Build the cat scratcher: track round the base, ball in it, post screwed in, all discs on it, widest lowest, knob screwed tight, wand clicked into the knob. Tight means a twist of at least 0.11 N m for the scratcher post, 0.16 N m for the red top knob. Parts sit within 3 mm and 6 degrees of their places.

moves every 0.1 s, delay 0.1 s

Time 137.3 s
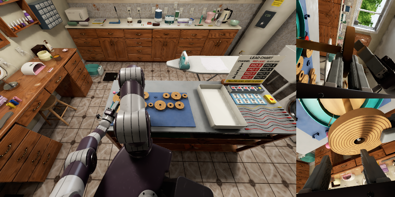C553 R445655385441579517463493407057e485566320 L442663367529500596500400500015e437616262 E431552

L500503498
L501504498
L501505498
hold
hold
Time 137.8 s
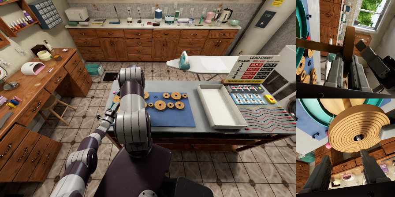C553 R445655385441579517463493407057e485566320 L442665366529500596500400500015e437618262 E431552

hold
R511493499 L500507499
R522489501 L500515499
R535493503500503500500 L500523498
R542499504500505500500 L501527498
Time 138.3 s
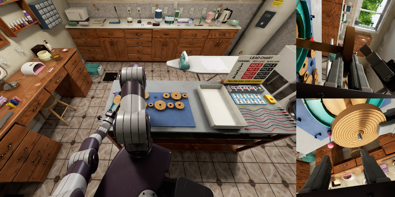C553 R452652386441579518463493407057e488565320 L442670367529500596500400500015e437624263 E431552

R529501501500504500500 L501518498
R511501499 Le500502505
R503500499500501499497 L500500498e499494508
R519507501500504500500e500500501 L500507499e499503506
R543516504500509500500 L500516499
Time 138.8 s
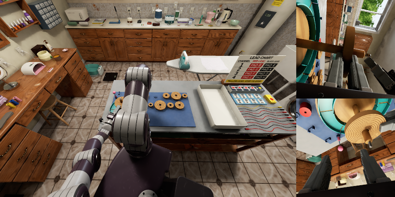C553 R463653387443579521457494410054e492565320 L442677367529500596500400500015e437627265 E431552

R556525506500513501500 L500515499
R558531507500514500500 L501510498501499500513
R556534506500515500500 L501505498
R555535505500516500500 L500502499499500500500
R555535506500516499500 L499507499490500503500
